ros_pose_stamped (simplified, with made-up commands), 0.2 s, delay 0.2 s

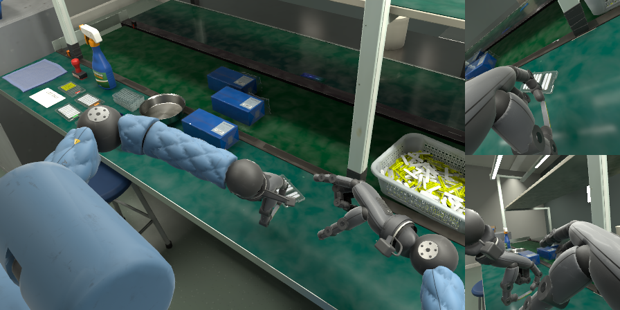R 632 -20 161, -23 83 -50, 70 50 51, 66, tips 17 -11 123, 29 101 125, 6 44 75, -13 40 66. L 639 118 47, 0 0 -100, -93 -36 0, 24, tips 17 -19 108, 26 -73 109, 6 -45 65, -13 -42 58. Camera 95 -333 807, 54 55 -64, 67 -74 -9
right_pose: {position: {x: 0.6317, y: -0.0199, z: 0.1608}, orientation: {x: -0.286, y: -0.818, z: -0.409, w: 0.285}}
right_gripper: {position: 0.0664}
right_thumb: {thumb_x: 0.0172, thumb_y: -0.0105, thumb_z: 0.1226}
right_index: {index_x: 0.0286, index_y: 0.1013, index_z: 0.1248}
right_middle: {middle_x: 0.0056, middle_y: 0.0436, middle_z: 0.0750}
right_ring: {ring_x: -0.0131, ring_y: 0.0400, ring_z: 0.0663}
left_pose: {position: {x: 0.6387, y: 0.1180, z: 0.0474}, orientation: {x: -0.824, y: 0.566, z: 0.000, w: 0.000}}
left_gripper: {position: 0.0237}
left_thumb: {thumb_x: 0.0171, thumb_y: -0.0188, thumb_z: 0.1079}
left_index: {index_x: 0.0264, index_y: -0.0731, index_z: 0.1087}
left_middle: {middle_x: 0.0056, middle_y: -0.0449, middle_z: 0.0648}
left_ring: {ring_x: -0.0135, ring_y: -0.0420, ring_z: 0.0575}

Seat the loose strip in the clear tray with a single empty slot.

right_pose: {position: {x: 0.6491, y: -0.0042, z: 0.1224}, orientation: {x: -0.281, y: -0.888, z: -0.297, w: 0.211}}
right_gripper: {position: 0.0705}
right_thumb: {thumb_x: 0.0175, thumb_y: -0.0125, thumb_z: 0.1224}
right_index: {index_x: 0.0294, index_y: 0.1054, index_z: 0.1232}
right_middle: {middle_x: 0.0056, middle_y: 0.0436, middle_z: 0.0753}
right_ring: {ring_x: -0.0133, ring_y: 0.0399, ring_z: 0.0663}
left_pose: {position: {x: 0.6690, y: 0.1287, z: 0.0538}, orientation: {x: -0.777, y: 0.630, z: 0.001, w: 0.000}}
left_gripper: {position: 0.0084}
left_thumb: {thumb_x: 0.0177, thumb_y: -0.0222, thumb_z: 0.1074}
left_index: {index_x: 0.0254, index_y: -0.0696, index_z: 0.1077}
left_middle: {middle_x: 0.0056, middle_y: -0.0449, middle_z: 0.0647}
left_ring: {ring_x: -0.0133, ring_y: -0.0420, ring_z: 0.0574}
